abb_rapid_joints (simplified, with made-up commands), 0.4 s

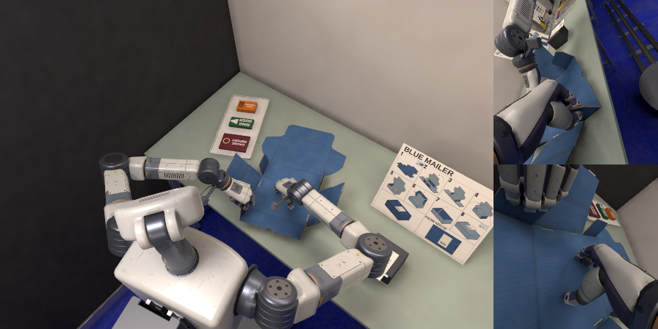R joints 62 32 -88 93 57 -42 12, 535 -24 17, 2 0 -100, 57 82 1, 76, tips 15 4 124, 21 93 125, 2 97 126, -12 94 122, -28 95 107. L joints 62 51 -86 116 78 -47 -25, 421 94 69, 8 1 -100, -9 100 1, 0, tips 16 -39 123, 21 -50 125, 4 -52 124, -13 -52 123, -28 -51 110. Torso joints 740. Base. Camera -146 -382 1352, 47 35 -81, 45 -89 -12
T_ROB_R: MoveAbsJ [62.0,32.1,-88.3,93.4,57.2,-41.7,12.0], v10, fine, tool0;
T_ROB_R: g_MoveTo 76.2;
T_ROB_R: Set_thumb [15.0,3.9,124.2];
T_ROB_R: Set_index [21.0,93.4,125.0];
T_ROB_R: Set_middle [2.0,96.7,125.5];
T_ROB_R: Set_ring [-12.4,94.1,121.6];
T_ROB_R: Set_little [-28.0,95.3,106.9];
T_ROB_L: MoveAbsJ [62.1,51.3,-85.8,116.3,77.5,-46.5,-25.2], v10, fine, tool0;
T_ROB_L: g_MoveTo 0.0;
T_ROB_L: Set_thumb [16.2,-38.7,123.3];
T_ROB_L: Set_index [20.8,-49.8,124.6];
T_ROB_L: Set_middle [3.7,-51.5,124.0];
T_ROB_L: Set_ring [-12.8,-51.8,122.9];
T_ROB_L: Set_little [-28.2,-51.1,109.7];
Set_torso [739.7];
Set_base [0.0,0.0,0.0];

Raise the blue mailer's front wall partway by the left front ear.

T_ROB_R: MoveAbsJ [60.6,31.3,-89.2,90.7,58.2,-40.0,10.2], v40, fine, tool0;
T_ROB_R: g_MoveTo 74.5;
T_ROB_R: Set_thumb [18.4,7.0,125.1];
T_ROB_R: Set_index [21.0,93.2,125.0];
T_ROB_R: Set_middle [4.3,100.4,126.6];
T_ROB_R: Set_ring [-12.5,94.0,121.6];
T_ROB_R: Set_little [-28.0,95.3,107.0];
T_ROB_L: MoveAbsJ [63.6,42.4,-82.9,93.2,101.5,-56.1,-42.1], v300, fine, tool0;
T_ROB_L: Set_thumb [20.5,-75.9,102.2];
T_ROB_L: Set_index [18.7,-28.7,113.1];
T_ROB_L: Set_middle [4.9,-43.5,119.0];
T_ROB_L: Set_ring [-11.4,-44.5,119.2];
T_ROB_L: Set_little [-26.7,-47.4,108.3];
Set_torso [738.8];
Set_base [0.1,0.1,0.0];
